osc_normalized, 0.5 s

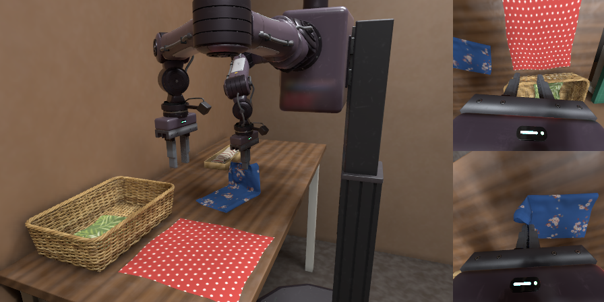R 274 -10 100, -2 -6 -100, 27 96 -6, 2. L 332 338 222, 0 0 -100, 17 99 0, 36. Base. Camera -113 1038 489, 39 -88 -29, -92 -40 -3

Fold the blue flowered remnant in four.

[0.000, 0.000, 0.000, 0.000, 0.000, 0.000, 0.95, 0.003, 0.001, -0.004, 0.000, 0.000, 0.000, 0.34, 0.000, 0.000, 0.000]
